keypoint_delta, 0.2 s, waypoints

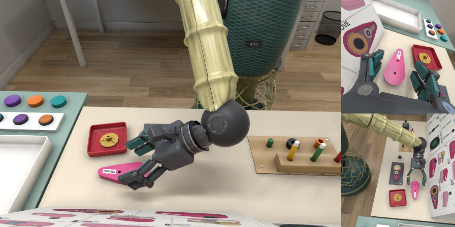R -86 458 314, -79 61 4, 4 0 100, 78. Camera 1311, 0 69 72, 100 1 0

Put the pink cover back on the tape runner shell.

R500508501501501499501501499
